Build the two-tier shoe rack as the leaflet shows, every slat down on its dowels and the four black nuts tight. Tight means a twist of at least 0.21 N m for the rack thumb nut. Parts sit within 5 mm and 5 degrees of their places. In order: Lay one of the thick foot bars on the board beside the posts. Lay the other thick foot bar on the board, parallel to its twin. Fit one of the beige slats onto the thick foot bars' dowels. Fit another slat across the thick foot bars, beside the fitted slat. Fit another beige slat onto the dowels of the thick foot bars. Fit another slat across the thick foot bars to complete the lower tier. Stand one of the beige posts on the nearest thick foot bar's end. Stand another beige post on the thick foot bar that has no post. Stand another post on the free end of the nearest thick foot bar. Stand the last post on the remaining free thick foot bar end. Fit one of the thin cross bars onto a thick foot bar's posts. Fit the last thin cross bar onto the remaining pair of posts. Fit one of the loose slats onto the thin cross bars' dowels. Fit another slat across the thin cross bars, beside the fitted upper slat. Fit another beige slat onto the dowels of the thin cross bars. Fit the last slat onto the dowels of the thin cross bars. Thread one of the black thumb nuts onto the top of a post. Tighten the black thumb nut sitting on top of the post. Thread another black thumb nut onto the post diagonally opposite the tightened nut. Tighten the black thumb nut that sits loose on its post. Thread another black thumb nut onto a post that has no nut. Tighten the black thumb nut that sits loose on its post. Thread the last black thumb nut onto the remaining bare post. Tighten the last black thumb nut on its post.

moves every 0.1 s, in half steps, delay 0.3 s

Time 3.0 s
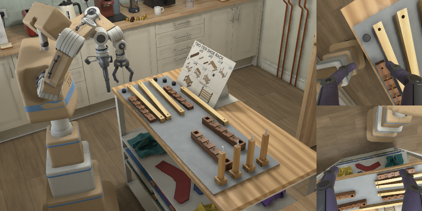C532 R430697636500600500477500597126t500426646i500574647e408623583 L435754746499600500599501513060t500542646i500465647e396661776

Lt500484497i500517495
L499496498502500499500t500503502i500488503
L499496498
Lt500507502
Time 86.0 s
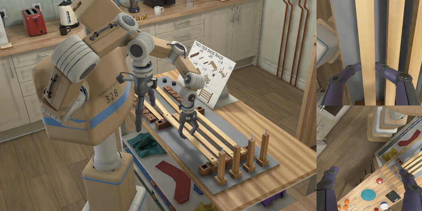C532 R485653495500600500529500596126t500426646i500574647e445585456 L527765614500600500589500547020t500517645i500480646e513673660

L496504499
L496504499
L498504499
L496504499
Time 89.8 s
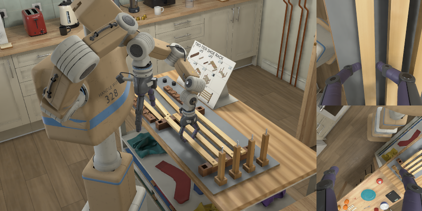C532 R485653495500600500529500596126t500426646i500574647e445585456 L527770614500600500589500547034t500525646i500474647e512675659

L499468502i500501500
L507440505500498500500e516462510
L517418512500496500500e527434514
L537414528500492500500e528418518
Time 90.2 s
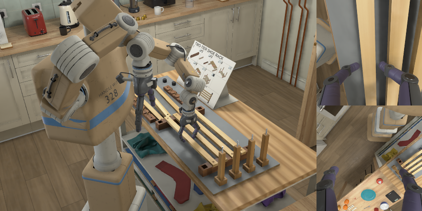C532 R485653495500600500529500596126t500426646i500574647e445585456 L527768614500600500589500547040t500529646i500471647e512675659

L556420545502488501500e521416520
L565424550501486503500e513422517
L569424552499484502500e507430515
L569426552500484500500e505436510
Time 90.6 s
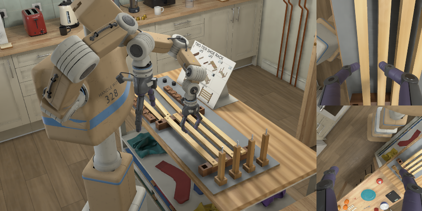C532 R485653495500600500529500596126t500426646i500574647e445585456 L532754617501600500587499549040t500529646i500472647e516663663

L565428550500486500500e505438504
L564428548500486500500e508432494
L561432545502488501500e511438487
L549444536503490499500e510454484
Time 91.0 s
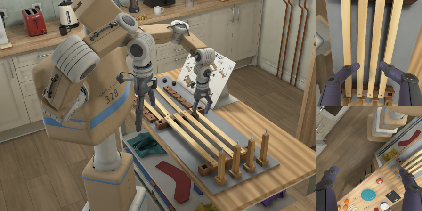C532 R485653495500600500529500596126t500426646i500574647e445584456 L546739628500600500581500558040t500529646i500472647e518648667

L530462523503492499500e507476487
L513480511e505490491
Le505500491
hold
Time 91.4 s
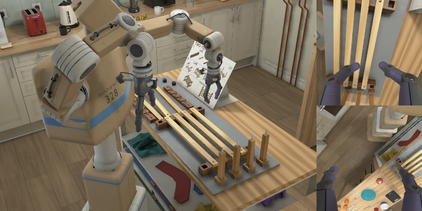C532 R485653495500600500529500596126t500426646i500574647e445584456 L558727637500600499576501565040t500529646i500472647e519635666

hold
B501499497
B506496486
B513490468
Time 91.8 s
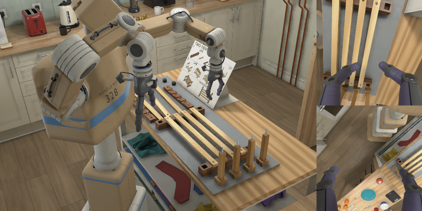C532 R485653495500600500529500596126t500426646i500574647e446584456 L561724640500600500574500567040t500529646i500472647e519634666

B518486454
B521484448
B518486455
B512491470
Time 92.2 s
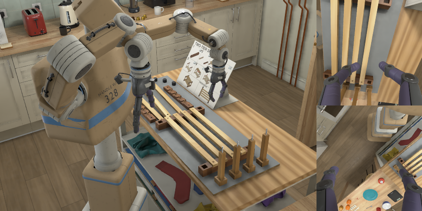C532 R483652491500600500533500594126t500426646i500574647e443584453 L566724632500600500577500564040t500529646i500472647e525634659

B506496485
B509495481
B515492465
B521490452
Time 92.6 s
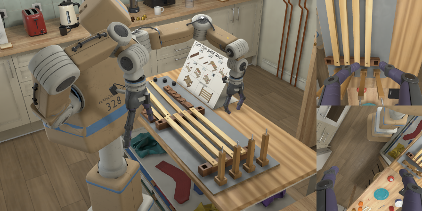C532 R480653475499600501545500589126t500426646i500574647e434584445 L579724605500600501585500553040t500529646i500472647e541634640

B522489450
B520490456
B513493471
hold
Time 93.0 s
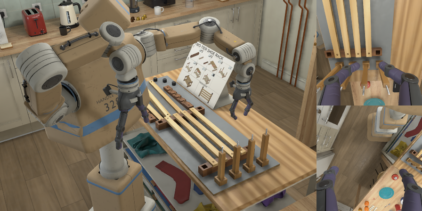C532 R475652470500600500552501585126t500426646i500574647e428584441 L586724589500600500589500545040t500529646i500472647e553634624

hold
hold
hold
hold
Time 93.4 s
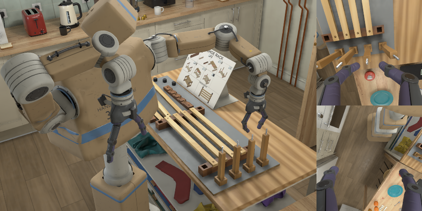C532 R472653458500600500560500580126t500426646i500574647e421584437 L593724568500600501593499537040t500529646i500472647e562634610

hold
hold
hold
hold
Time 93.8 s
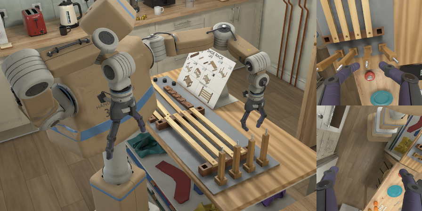C532 R472653460499600500560500580126t500426646i500574647e422584437 L593724570500600500593500537040t500529646i500472647e562634608

hold
L514498504500498500500
L534500510500494500500
L556500518500490500500
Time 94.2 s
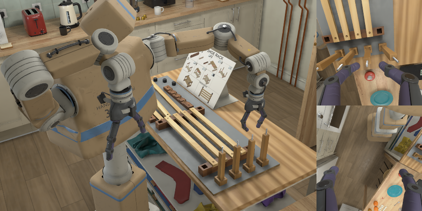C532 R472653460500600500560500580126t500426646i500574647e422584437 L593724570500600500593500538040t500529646i500472647e562634609

L568500521500486500500
L562502521500488498500
L542502516500492498500
L520500508
